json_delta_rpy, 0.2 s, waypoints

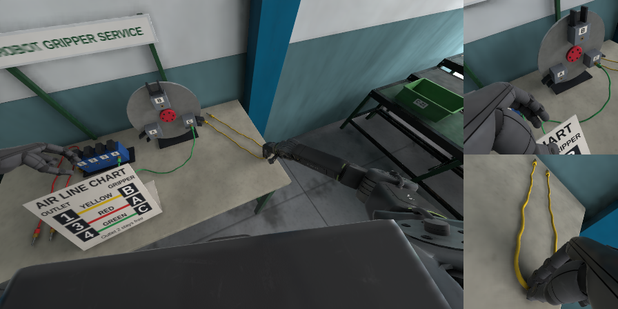R 524 -233 15, -1 0 -100, 94 35 -1, 0, tips 12 32 106, 20 43 106, 5 44 107, -8 34 52, -17 33 47. L 360 390 343, -7 -47 -88, -96 -22 19, 27, tips 12 -20 104, 20 -59 105, 5 -59 105, -8 -33 55, -18 -33 50. Base. Camera 121 -6 702, 53 -6 -84, -12 -99 0

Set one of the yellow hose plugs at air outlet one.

{"right": {"position": {"x": -33.0, "y": -10.6, "z": -0.5}, "rotation": {"roll": 0.2, "pitch": 2.1, "yaw": 0.0}, "thumb": {"thumb_x": 1.6, "thumb_y": 18.1, "thumb_z": -6.1}, "index": {"index_x": -2.0, "index_y": -7.9, "index_z": -2.9}, "middle": {"middle_x": -0.1, "middle_y": -8.1, "middle_z": -4.1}, "ring": {"ring_x": 0.0, "ring_y": 0.1, "ring_z": -1.5}, "little": {"little_x": 0.0, "little_y": 0.0, "little_z": -2.0}}, "left": {"position": {"x": -0.3, "y": -0.5, "z": 0.4}, "grip": 0.34, "thumb": {"thumb_x": 0.2, "thumb_y": 0.4, "thumb_z": 0.0}, "index": {"index_x": -0.2, "index_y": -0.8, "index_z": 0.1}, "middle": {"middle_x": -0.1, "middle_y": -0.9, "middle_z": 0.0}, "little": {"little_x": 0.2, "little_y": 0.0, "little_z": 0.1}}, "base": {"forward": 0.1, "left": 0.0, "turn_left": 0.0}}
